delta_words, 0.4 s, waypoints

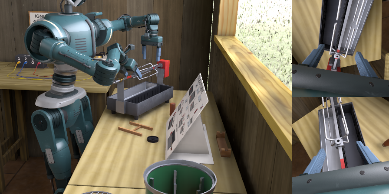R -57 498 1891, 39 71 58, 85 -4 -53, 76. L 38 441 2045, 0 100 0, -85 0 53, 76. Base. Camera 705, 1 31 95, 100 -2 0

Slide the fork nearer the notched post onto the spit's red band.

R right 33 up 18 away 56 tipnear 5 ccw 1 tipleft 5 L right 0 B500500500
